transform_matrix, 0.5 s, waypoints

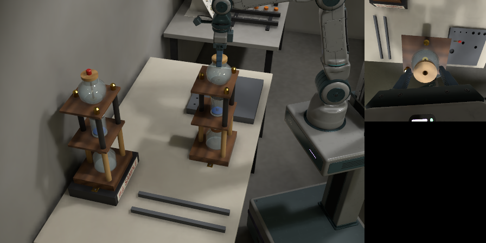R 461 -157 430, 0 -1 -100, -37 -93 0, 72. Base. Camera 944 1205 1325, -18 -75 -64, -97 25 -2
matrix: 0.930 -0.366 0.004 0.461 -0.366 -0.930 -0.006 -0.157 0.006 0.004 -1.000 0.430; gripper: 0.072
base: 0.000 0.000 0.000

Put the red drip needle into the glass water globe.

matrix: 0.934 -0.358 0.003 0.453 -0.358 -0.934 -0.005 -0.194 0.005 0.004 -1.000 0.459
